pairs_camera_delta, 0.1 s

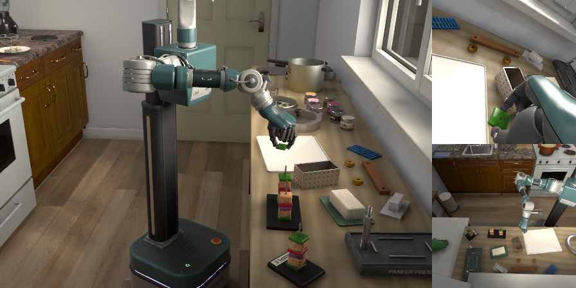R 204 0 1429, 3 88 47, 91 17 -39, 15, tips 15 25 124, 15 67 125, 7 45 63, -10 42 56, -22 42 51. Base. Camera 1500, 1 -92 -38

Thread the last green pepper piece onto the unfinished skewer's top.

position x=-5 y=-2 z=-56 rotation rx=-0.4 ry=+12.9 rz=+5.8 grip=-15 thumb thumb_x=+1 thumb_y=+9 thumb_z=-2 index index_x=+2 index_y=-9 index_z=-2 middle middle_x=+0 middle_y=+0 middle_z=+0 ring ring_x=-1 ring_y=+0 ring_z=+0 little little_x=+0 little_y=+0 little_z=+0 | base forward=+0 left=+0 turn_left=+0.0
